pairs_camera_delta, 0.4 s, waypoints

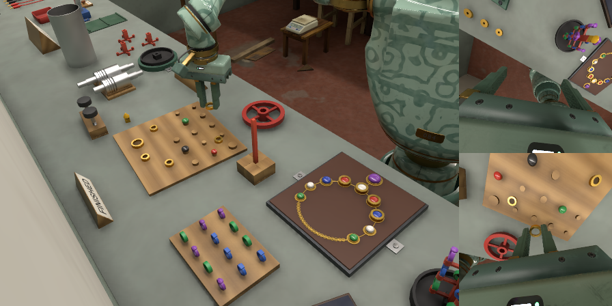R -48 -123 924, 7 75 66, -94 -18 30, 23. L 466 51 432, 9 74 66, -82 -33 47, 110. Base. Camera 1450, -8 -75 -66

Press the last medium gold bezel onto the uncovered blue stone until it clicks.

R: position x=+136 y=+45 z=-75 rotation rx=+1.4 ry=+13.0 rz=+10.6 grip=-23 | L: position x=+0 y=+0 z=+0 rotation rx=+0.0 ry=+0.0 rz=+0.0
